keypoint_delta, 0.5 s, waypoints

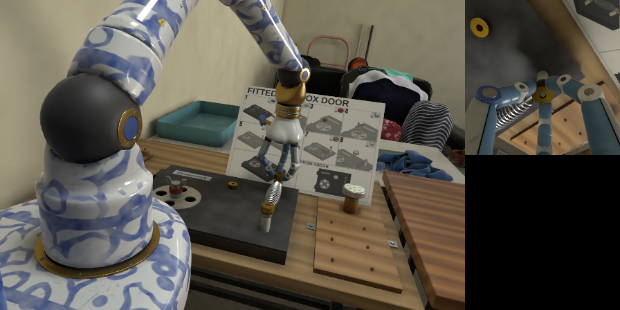R 148 331 774, 0 100 0, 100 0 6, 21, tips 0 -18 145, 17 3 146, -16 14 146. Camera 414, 3 35 93, 100 -9 0

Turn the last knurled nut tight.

R501499498495501476506500526t500492500i506507499m495502500
